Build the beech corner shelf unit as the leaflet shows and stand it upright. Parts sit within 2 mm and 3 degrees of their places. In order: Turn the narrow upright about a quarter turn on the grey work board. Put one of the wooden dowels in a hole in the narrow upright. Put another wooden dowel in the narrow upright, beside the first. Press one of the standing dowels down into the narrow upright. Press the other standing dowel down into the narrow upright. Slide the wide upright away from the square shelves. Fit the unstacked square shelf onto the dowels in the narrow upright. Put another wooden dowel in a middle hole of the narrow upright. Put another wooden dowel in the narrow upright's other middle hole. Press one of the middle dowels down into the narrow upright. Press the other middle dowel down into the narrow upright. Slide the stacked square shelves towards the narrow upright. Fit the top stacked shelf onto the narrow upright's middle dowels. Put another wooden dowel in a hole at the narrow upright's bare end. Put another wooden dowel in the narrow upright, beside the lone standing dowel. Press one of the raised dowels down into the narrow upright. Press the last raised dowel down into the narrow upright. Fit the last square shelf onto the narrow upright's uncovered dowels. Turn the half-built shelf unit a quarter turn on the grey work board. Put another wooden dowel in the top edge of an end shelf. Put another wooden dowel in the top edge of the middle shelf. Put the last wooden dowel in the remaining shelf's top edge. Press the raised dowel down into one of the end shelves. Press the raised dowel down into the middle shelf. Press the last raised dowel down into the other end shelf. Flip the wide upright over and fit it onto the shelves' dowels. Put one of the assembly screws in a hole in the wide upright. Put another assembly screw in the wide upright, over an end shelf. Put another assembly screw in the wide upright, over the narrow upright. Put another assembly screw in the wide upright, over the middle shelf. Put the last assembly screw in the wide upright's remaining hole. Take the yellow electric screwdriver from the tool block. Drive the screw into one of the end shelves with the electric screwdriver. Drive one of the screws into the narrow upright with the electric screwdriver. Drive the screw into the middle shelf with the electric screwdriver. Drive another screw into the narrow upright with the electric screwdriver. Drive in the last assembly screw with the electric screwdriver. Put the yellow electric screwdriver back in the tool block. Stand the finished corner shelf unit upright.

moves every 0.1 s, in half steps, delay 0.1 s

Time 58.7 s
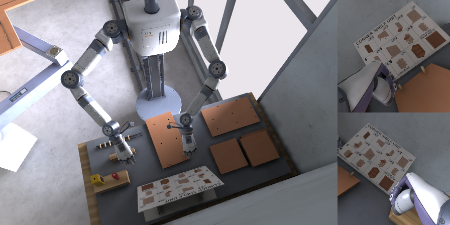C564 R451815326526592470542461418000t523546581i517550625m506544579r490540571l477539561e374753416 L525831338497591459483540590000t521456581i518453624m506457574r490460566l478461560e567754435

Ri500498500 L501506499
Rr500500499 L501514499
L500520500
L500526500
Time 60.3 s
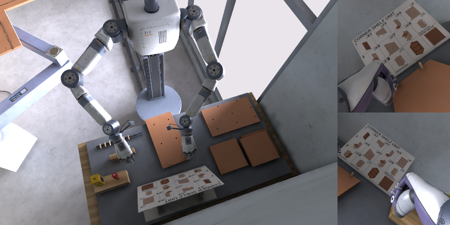C564 R451814327526591469541460418000t521544580i517547624m506544574r490540566l478539560e374754417 L525836338498591458483541590000t521456581i517452625m506457574r490460566l478461560e564758435

L501490499e507486499
L499476499e509478497
L494460500e509470494
L479456495e497470491
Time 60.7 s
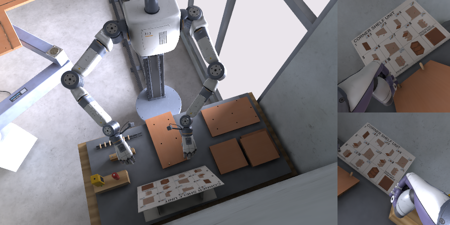C564 R452815326526592470542461418000t521544580i517547624m506544574r490540566l478539560e374754417 L525833337498592460483539590000t521456581i517453624m506457574r490460566l478461560e566754435

L449466482e464484482
L421488470e430502476
L404498465e407514476
R499502499 L411506466
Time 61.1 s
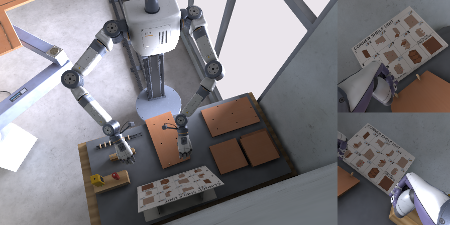C564 R452815327526592469542461418000t521544580i517547624m506544574r490540566l478539560e374754417 L513827333498592460483539590000t521456581i517453624m506457574r490460566l478461560e554753430

L437514478
L466524491e457540505
L487516496
hold
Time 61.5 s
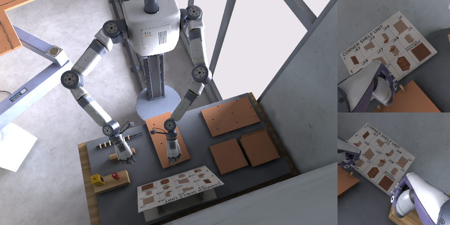C564 R451815326526592469541461418000t521544580i517547624m506544574r490540566l478539560e374754417 L502830329498592460483539591000t521456581i517453624m506457574r490460566l478461560e544760430

hold
hold
L500506500
L501514501e499518504
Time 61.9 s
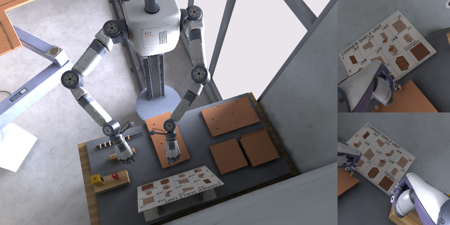C564 R451815326526592469541461418000t521544580i517547624m506544574r490540566l478539560e374754417 L502831329498592460483539590000t521456581i517453624m506457574r490460566l478461560e543760430

L501522501e496526507
L503526500e491528508
L500526500e487526510
L500532500e484528512
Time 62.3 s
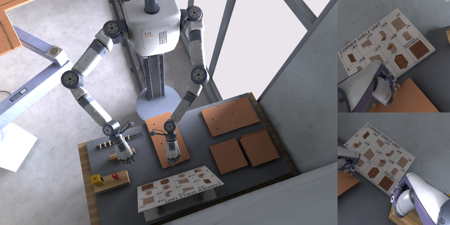C564 R452814327526592469542461418000t521544580i517547624m506544574r490540566l478539560e374754417 L502834329498591460483540590000t521456581i517453624m506457574r490460566l478461560e542765432

L500538500i500498501e481530512
L500544500e479532512
L500540500
hold
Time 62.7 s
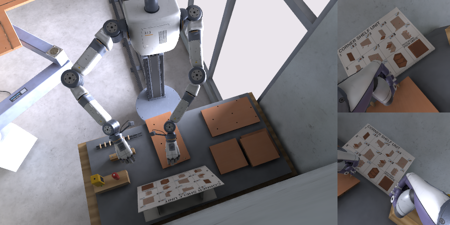C564 R451814327526591469541460418000t521544580i517547624m506544574r490540566l478539560e374754417 L502836329498591458483541590000t521456581i517451625m506457574r490460566l478461560e540768433

hold
Li500501500
Li500502500
L503538500
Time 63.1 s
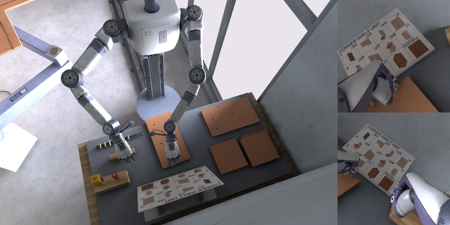C564 R451814327526591469541460418000t521544580i517547624m506544574r490540566l478539560e374754417 L501836329498591458483541590000t521456581i517451625m506457574r490460566l478461560e540768433

hold
Li499500500
Li499499501
hold
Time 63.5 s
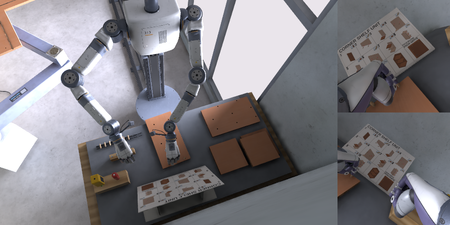C564 R451814327526591469541460418000t521544580i517547624m506544574r490540566l478539560e374754417 L501836329498591458483541590000t521456581i517450625m506457574r490460566l478461560e540768433

Li500503499
Li500504499
hold
L503524500i500504499
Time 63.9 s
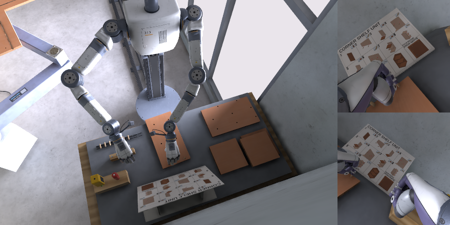C564 R451814327526591469541460418000t521544580i517547624m506544574r490540566l478539560e374754417 L501836329498591458483541590000t521456581i517451625m506457574r490460566l478461560e540768433

L503498500e518506505
L524474507e556506509
L560456525504496499500i500503499e597494514
L596454541504496499500e621482522
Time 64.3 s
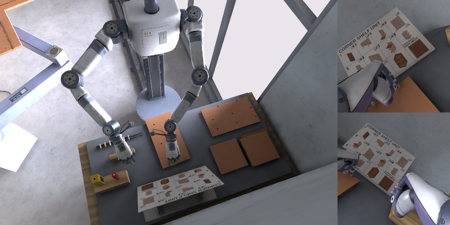C564 R451815326526592470541461418000t521544580i517547624m506544574r490540566l478539560e374754417 L505833330498592460483539591000t521456581i518455624m506457574r490460566l478461560e552768435

L608476551504496499500i500499501e617482532
L612494553504496499500i500498501e608484540
L612502550506494500500e601484547
L615502550506494500500e595482550
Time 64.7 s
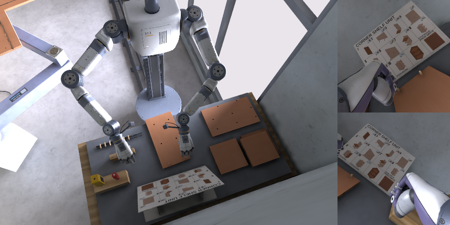C564 R452814327526592469542461418000t521544580i517547624m506544574r490540566l478539560e374754417 L527828341501593463480537591000t521456581i518454624m506457574r490460566l478461560e575765443

L614502551507496499500i499499500e588482554
L615500553506496497500e583482559
L614500554504496499500e574480559
L614502554504494499500e568476559
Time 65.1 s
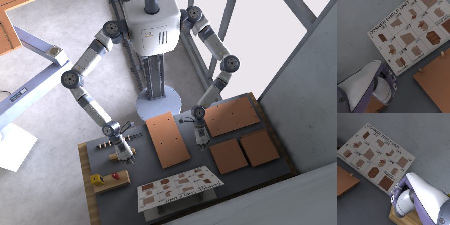C564 R452814326526592469542461418000t521544580i517547624m506544574r490540566l478539560e374754417 L551828352503594466477534591000t521456581i517453624m506457574r490460566l478461560e592761456

L612502550507494499500i500501500
L614502548507494499500
L614500551504496499500i500500501
L614500554504496499500e547474566
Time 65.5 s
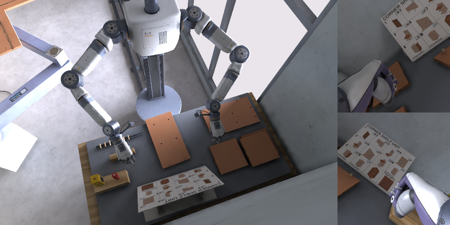C564 R451815326526592469541461418000t521544580i517547624m506544574r490540566l478539560e374754417 L575829363505595470474530592000t521456581i517453624m506457574r490460566l478461560e604757469

L615500553506494497500e541468563
L615500550506494497500e534472559
L612502550504494499500e530476557
L598508544504496499500
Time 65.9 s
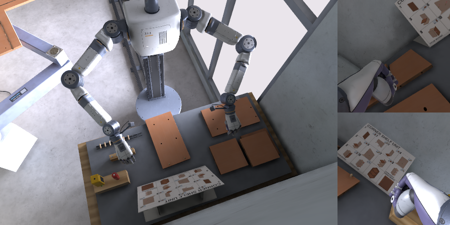C564 R451815326526592469542461418000t521544580i517547624m506544574r490540566l478539560e374754417 L598829375507596473471528592000t521456581i517453624m506457574r490460566l478461560e612751482

L573518532
L539520518503498500500
L515512507
hold
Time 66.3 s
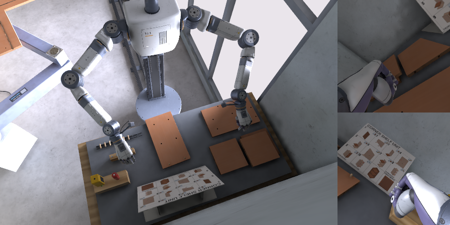C564 R452814327526592469542461418000t521544580i517547624m506544574r490540566l478539560e374754417 L611831381508597476469526591000t521456581i517453624m506457574r490460566l478461560e613750486

hold
hold
L500522500
L500544500
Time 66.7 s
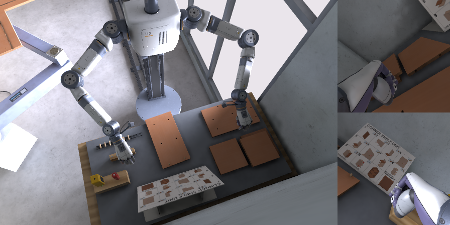C564 R451815326526592469541461418000t521544580i517547624m506544574r490540566l478539560e374754417 L612832381508597476469526591000t521456581i517453624m506457574r490460566l478461560e613751486

L499552501
L499542501
L496530510
L493518521
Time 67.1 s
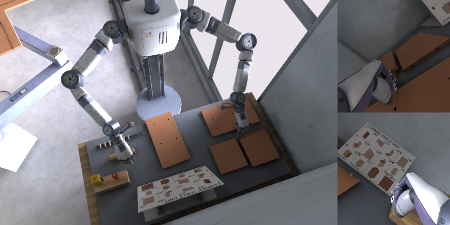C564 R452815326526592469542461418000t521544580i517547624m506544574r490540566l478539560e374754417 L611841382508597476469525592000t521456581i517453624m506457574r490460566l478461560e611757485

L490508535
L485502545e512492536
L482502553
L481502561
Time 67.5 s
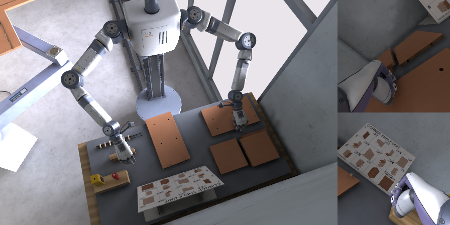C564 R452815326526592469542461418000t521544580i517547624m506544574r490540566l478539560e374754417 L609843388508597475469526591000t521456581i517448626m506457574r490460566l478461560e613757492

L481502563i501505498
L482502559i501506498
L490498530i501507498
L500490497
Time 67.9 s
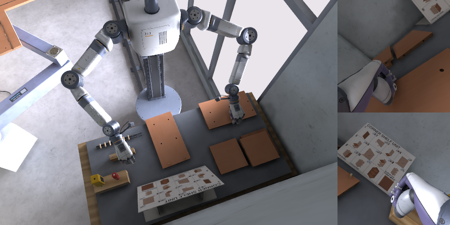C564 R452815326526592469542461418000t521544580i517547624m506544574r490540566l478539560e374754417 L605843400508597475469526591000t521456581i517451625m506457574r490460566l478461560e615756499

L506464480i500503499
L507438482i500501500
L506430489i500499500
L501442496i500498501
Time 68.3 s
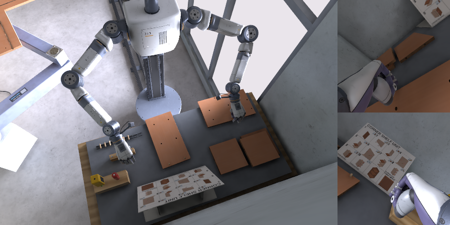C564 R452815326526592469542461418000t521544580i517547624m506544574r490540566l478539560e374754417 L606834397508597476469526591000t521456581i518455624m506457574r490460566l478461560e616751500

L499466499i500498501e504478501
hold
Li499498501
hold
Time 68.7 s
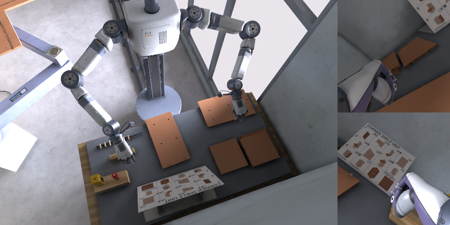C564 R451815326526592469541461418000t521544580i517547624m506544574r490540566l478539560e374754417 L606828396508597476469526591000t521456581i518453624m506457574r490460566l478461560e617748500

hold
hold
hold
hold
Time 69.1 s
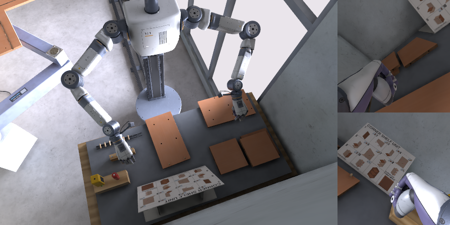C564 R451815326526592469542461418000t521544580i517547624m506544574r490540566l478539560e374754417 L606828396508597476469526591000t521456581i517453624m506457574r490460566l478461560e617748500

R496500499 L499500496 B500500501
R487500501 L493500490500502500500 B500500504
R479500504500502500500 L488500484500504500500 B500500508
R472500505500504500500 L481500480500506500500 B500500511
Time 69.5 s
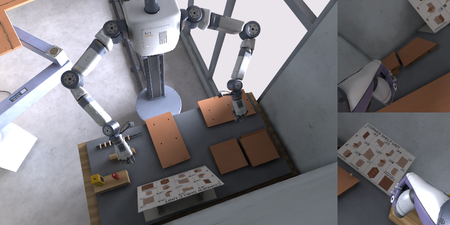C564 R451815326526592470542461418000t521544580i517547624m506544574r490540566l478539560e373753417 L606828396508597476469526592000t521456581i517453624m506457574r490460566l478461560e616748500

R463500505500506500500 L476500476500506500500 B500500514
R456500506500508500500 L472500471500506500500 B500500516
R452500508500508500500 L468500467500508500500 B500500519
R445500509500508500500 L462500461500508500500 B500500521
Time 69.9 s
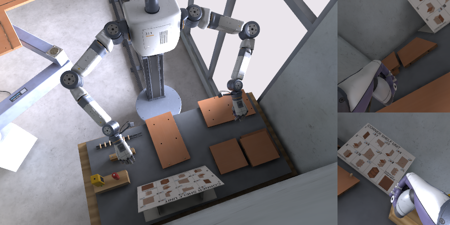C564 R451815326526592469542461418000t521544580i517547624m506544574r490540566l478539560e373754416 L606828396508597476469525592000t521456581i517453624m506457574r490460566l478461560e616750501

R442498509500510500500 L462500458500508500500 B500500522
R440500510500510500500 L462498458499510499500 B500500522
R438500510500510500500 L460498458500510500500 B500500523
R439502512500510500500 L460500458500510500500e489502457 B500500523
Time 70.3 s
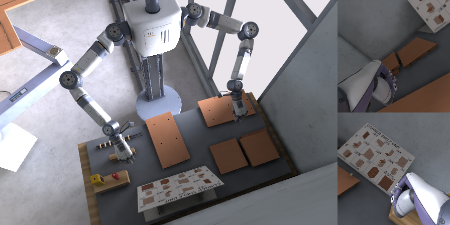C564 R451815326526592469541461418000t521544580i517547624m506544574r490540566l478539560e372753416 L606828395508597476470526592000t521456581i517453624m506457574r490460566l478461560e615752502

R443500510500508500500 L462500461500508500500e489502457 B500500523
R446500508500508500500 L465500464500508500500e491502464 B500500521
R450500506500508500500 L467500466500508500500e491504467 B500500519
R457502508500506500500 L471500470500508500500e492502472 B500500517
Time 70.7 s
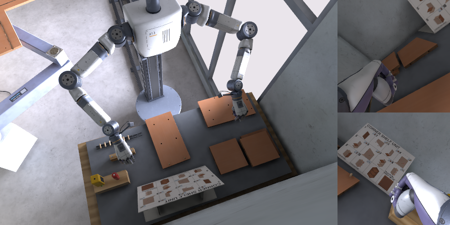C564 R451815326526591469541461418000t521544580i517547624m506544574r490540566l478539560e372751415 L606828396508597476469525592000t521456581i517453624m506457574r490460566l478461560e614752503

R465500507500506500500 L475500474e492504474 B500500515
R470500507 L481500480500504500500e495502483 B500500512
R480498503500504500500 L486500486e496502487 B500500508
R487500501 L494500491500502500500e497500489 B500500504
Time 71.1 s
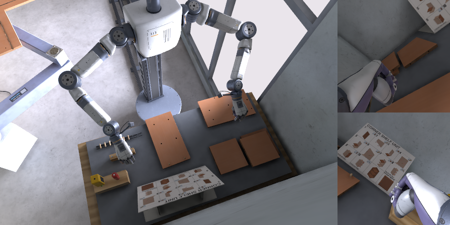C564 R451814326526591469542461418000t521544580i517547624m506544574r490540566l478539560e372750414 L606828396508597476469525592000t521456581i517453624m506457574r490460566l478461560e613753503

hold
L499500499
R500502500
hold
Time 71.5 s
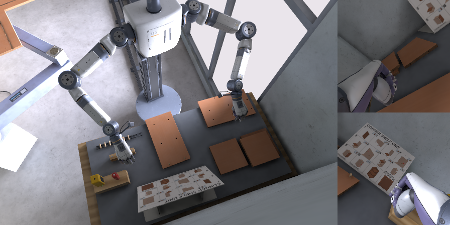C564 R451815326526592469541461418000t521544580i517547624m506544574r490540566l478539560e372750414 L606828396508597476469525592000t521456581i517453624m506457574r490460566l478461560e613753503

L501500501
hold
hold
hold
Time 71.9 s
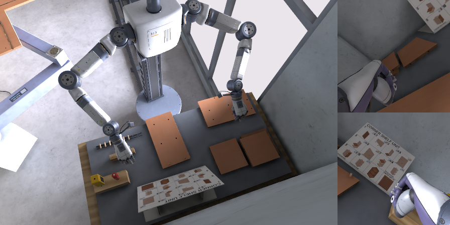C564 R451815326526592469541461418000t521544580i517547624m506544574r490540566l478539560e372750414 L606828396508597476469525592000t521456581i517453624m506457574r490460566l478461560e613753503

R530504508500500497500 L500500492487500507500
R562508518499502496500 L500502483474502514500
R596514527499504493500 L500506475461502521500
R616514530496504490500 L501506466452502525500
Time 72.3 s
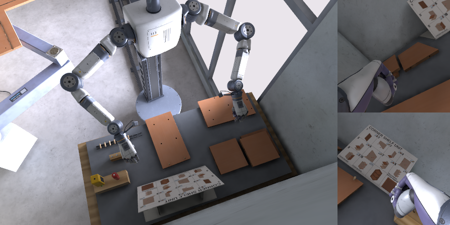C564 R462816330529591468539459418000t521544580i517547624m506544574r490540566l478539560e376756412 L605828392500592460467537587000t521456581i517453624m506457574r490460566l478461560e611761507

R621516533497504489500 L506518455456502523500
R618516533497504489500e563562478 L514530439463502519500
R618516530497504489500e571560478 L517538437476502512500
R625518532497504489500e582566481 L518542444
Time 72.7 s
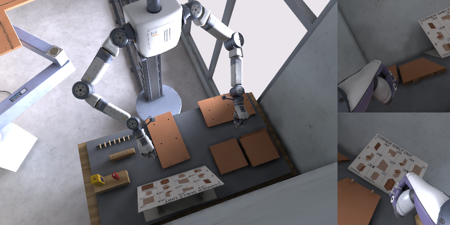C564 R487819337535587466533454417000t521544580i517547624m506544574r490540566l478539560e389769408 L607833380488578439463554576000t521456581i517453624m506457574r490460566l478461560e599784506

R632520536497504489500e594572487 L513528459
R632518536496504490500e599568493 L506512480
R632516536496504490500e606564500 L501500496500498500500
R631516537497504489500e612558506
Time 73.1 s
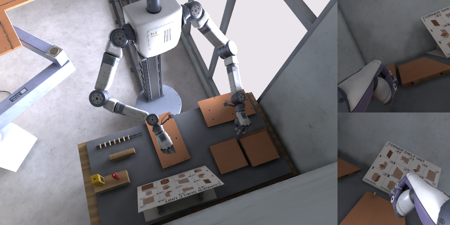C564 R514823344540584463527451417000t521544580i517547624m506544574r490540566l478539560e409783407 L609836375487577438462554575000t521456581i517453624m506457574r490460566l478461560e594788499

R632518539497504489500e616554513 L500498500
R630520536497504489500e619546519
R631522535497504489500e623538526
R630524536497504489500e627530533
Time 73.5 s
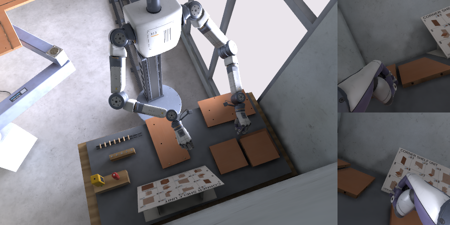C564 R542827352546580461520448417000t521544580i517547624m506544574r490540566l478539560e434793411 L609836374488577438462554575000t521456581i517453624m506457574r490460566l478461560e594788499

R603534528497504491500e606520534
R561550519e572516531
R521546507e534510520
R504524501499500499500
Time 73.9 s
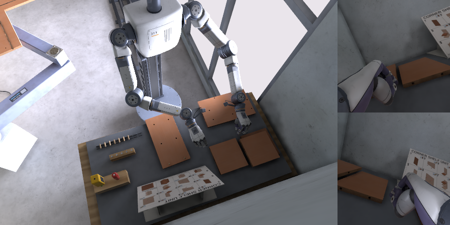C564 R557836357548578459517446418000t521544580i517547624m506544574r490540566l478539560e450797417 L609836375487577438462554575000t521456581i517453624m506457574r490460566l478461560e594788499

hold
hold
R500500500
hold
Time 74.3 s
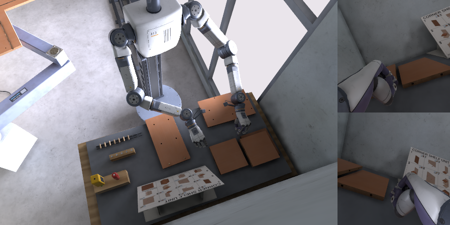C564 R557836357549577459517445418000t521544580i517547624m506544574r490540566l478539560e451797418 L609836375488577438462554575000t521456581i517453624m506457574r490460566l478461560e594788499

hold
R499500499
R499500499
hold
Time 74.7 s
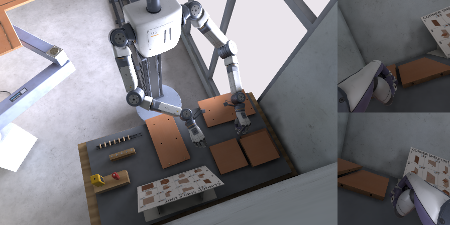C564 R557836356549577459517445418000t521544580i517547624m506544574r490540566l478539560e451797418 L609836375487577438462554575000t521456581i517453624m506457574r490460566l478461560e594788499

hold
R504512493 L502514493
R506526486 L504526485
R510534482 L503536480
R512534483 L503532480
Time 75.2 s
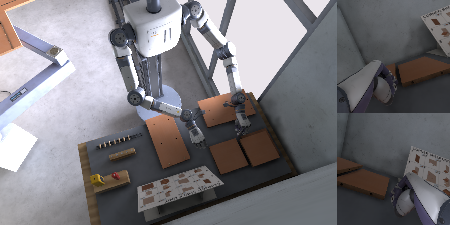C564 R558840355549577459517445418000t521544580i517547624m506544574r490540566l478539560e454797419 L610839373487577438462554575000t521456581i517453624m506457574r490460566l478461560e589790495

R516522490 L495524483
R517510497500502500500 L486510486
R523502503 L480502488
R520500506 L482500493500500500500
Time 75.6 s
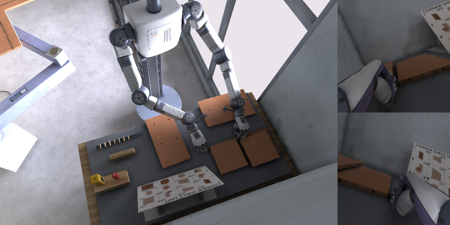C564 R561844353549577458516445418000t521544580i517547624m506544574r490540566l478539560e460796420 L608844369487577438462554575000t521456581i517453624m506457574r490460566l478461560e585792491

R511498517506498500500 L479500504504502501500
R504498530510498502500 L473498515507502504500
R496496545514498503500e469510497 L467496529511502506500
R489496558517498503500 L461496543515502507500
